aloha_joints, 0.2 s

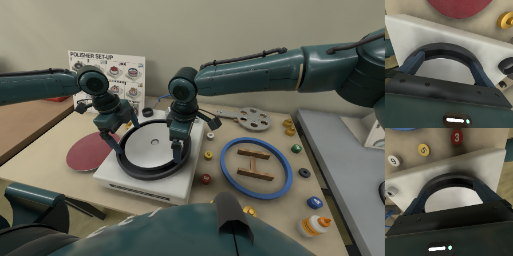R joints 106 -2 -105 90 107 -70 -2, 381 106 910, 0 8 -100, -100 1 0, 110. L joints 113 73 -118 118 98 -77 -48, 384 306 896, 1 -11 -99, 100 0 1, 110. Torso joints 337. Base. Head 12 45. Camera 108 17 1267, 69 15 -71, 21 -98 0
[1.971, 1.267, -2.061, 2.059, 1.706, -1.342, -0.829, 1.00, 1.845, -0.033, -1.840, 1.565, 1.862, -1.226, -0.036, 1.00, 0.337, 0.000, 0.000, 0.000, 0.210, 0.784]

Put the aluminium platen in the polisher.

[1.968, 1.263, -2.062, 2.058, 1.703, -1.339, -0.828, 1.00, 1.844, -0.034, -1.840, 1.563, 1.860, -1.224, -0.036, 1.00, 0.336, 0.000, 0.000, 0.000, 0.210, 0.785]
